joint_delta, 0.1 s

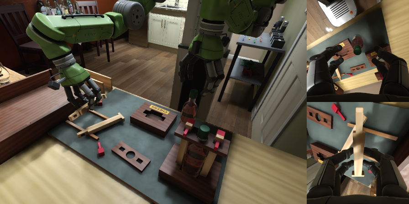R joints 11 19 27 47 63 -128 112, 553 -212 920, -11 32 -94, 25 -91 -34, 17, tips 18 -14 146, 18 19 146, -18 17 146, -18 -16 146. L joints -16 -40 79 75 117 152 15, 390 108 1036, 0 0 -100, 47 88 0, 77, tips 18 46 146, 18 -46 147, -18 -46 147, -18 46 147. Torso joints 843. Base. Camera 853 196 1281, -72 -37 -59, -49 87 6

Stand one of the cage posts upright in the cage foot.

R510450544525591457467485t500515493i500479491m500480491r500519493 L500500500501500500500501t500500500i500500500m500500500r500500500 B500500500
